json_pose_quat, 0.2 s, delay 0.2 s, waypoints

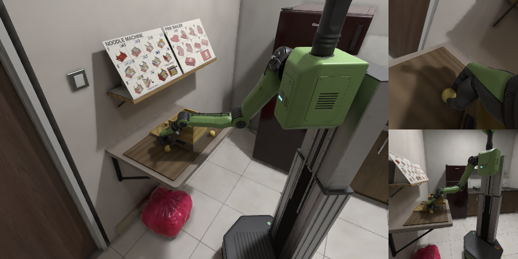R 585 -315 46, 0 0 -100, 91 -41 0, 13, tips 15 27 124, 15 66 125, 7 44 68, -10 41 60. Base. Camera 447 653 828, -1 -82 -57, -100 2 -1
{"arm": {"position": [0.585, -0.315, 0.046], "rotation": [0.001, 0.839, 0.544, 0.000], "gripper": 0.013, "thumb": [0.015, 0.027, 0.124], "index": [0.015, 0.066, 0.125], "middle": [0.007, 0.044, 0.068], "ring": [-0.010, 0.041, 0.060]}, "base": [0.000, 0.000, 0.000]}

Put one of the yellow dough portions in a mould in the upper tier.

{"arm": {"position": [0.585, -0.314, 0.075], "rotation": [0.004, 0.841, 0.541, 0.002], "gripper": 0.000, "thumb": [0.015, 0.032, 0.123], "index": [0.016, 0.060, 0.124], "middle": [0.006, 0.044, 0.067]}, "base": [0.000, 0.000, 0.001]}
